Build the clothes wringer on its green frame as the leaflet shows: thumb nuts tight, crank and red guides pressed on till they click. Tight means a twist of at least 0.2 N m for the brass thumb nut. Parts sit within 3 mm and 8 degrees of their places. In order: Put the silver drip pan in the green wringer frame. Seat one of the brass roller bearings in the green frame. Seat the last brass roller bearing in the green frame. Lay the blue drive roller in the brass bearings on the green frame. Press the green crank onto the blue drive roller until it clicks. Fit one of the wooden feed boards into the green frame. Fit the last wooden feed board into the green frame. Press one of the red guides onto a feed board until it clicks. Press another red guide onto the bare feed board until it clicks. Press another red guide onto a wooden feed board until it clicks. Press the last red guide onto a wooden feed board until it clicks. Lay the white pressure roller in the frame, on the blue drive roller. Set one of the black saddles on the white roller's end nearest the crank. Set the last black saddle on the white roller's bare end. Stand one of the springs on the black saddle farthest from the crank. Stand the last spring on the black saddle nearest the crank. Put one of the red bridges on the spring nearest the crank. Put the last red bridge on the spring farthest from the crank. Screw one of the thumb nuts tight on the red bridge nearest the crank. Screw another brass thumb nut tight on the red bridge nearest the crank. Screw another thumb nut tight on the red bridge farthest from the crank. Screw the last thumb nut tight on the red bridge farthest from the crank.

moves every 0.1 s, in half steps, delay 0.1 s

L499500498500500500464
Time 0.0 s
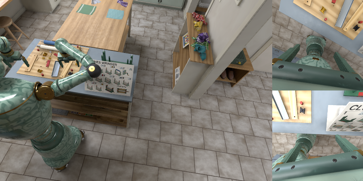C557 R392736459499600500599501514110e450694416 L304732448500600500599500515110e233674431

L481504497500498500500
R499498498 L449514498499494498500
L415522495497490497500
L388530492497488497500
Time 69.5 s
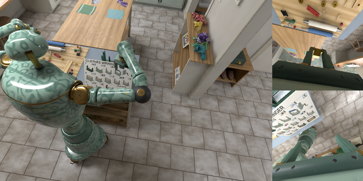C557 R500703424500600501592501460110e524665357 L306731541509579561401501513028e266682444

B508456501
B509452501
B510449501
B510446501
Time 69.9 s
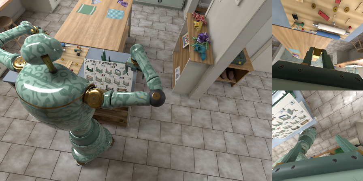C557 R519703419500600501592501460110e542665353 L325731537509579561401501513028e284682439

B510443501
B511440500
L501498498 B512438500
B512436501
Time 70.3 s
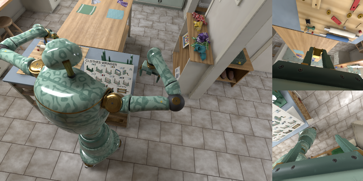C557 R543703414500600501592501460110e566665347 L349731531509579561401501513028e308682433

B512434501
B513433501
B513432501
B513432501
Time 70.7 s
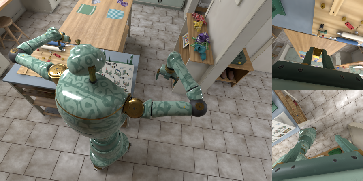C557 R571703408500600501592501461110e594665341 L376731524508579561401501512028e335682427

B513432501
B513431501
B512432501
B512433501
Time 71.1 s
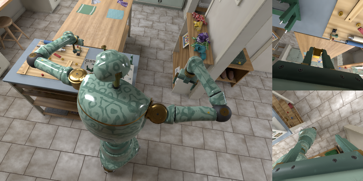C557 R604703401500600501592501461110e630665334 L408731516508579561401501512028e371682418

B512433501
B512434501
B512437501
B512439501
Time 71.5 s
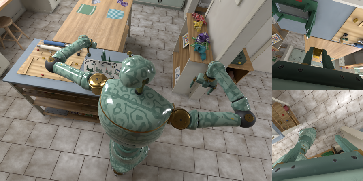C557 R628703395500600501592501461110e651665329 L432731510508579561401501512028e392682413

L498500499 B511441501
B510444500
B510447500
B510450501
